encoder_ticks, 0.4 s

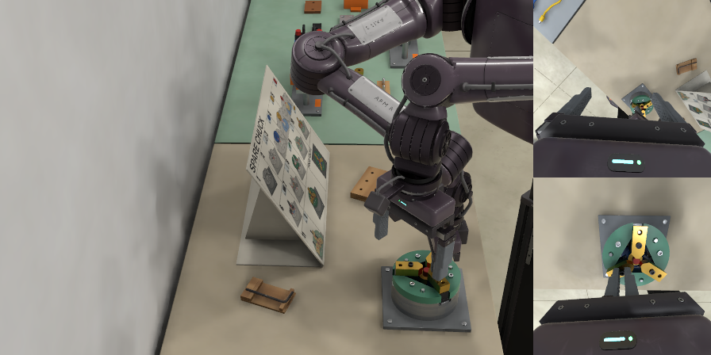R joints 82 14 -113 115 -71 -17 48, 295 -22 113, 0 0 -100, -62 -78 0, 8. L joints 124 19 -116 92 -75 32 159, 506 81 368, 0 0 -100, 0 -100 0, 110. Torso joints 888. Base. Camera 1168 626 1161, -47 -64 -61, -78 63 -5
2986,2212,766,3356,1245,1852,2590,8,3462,2264,726,3092,1192,2407,3861,110,888,0,0,2048

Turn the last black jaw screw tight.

2971,2216,779,3349,1232,1846,3157,0,3460,2264,725,3092,1193,2406,3861,110,888,0,0,2048
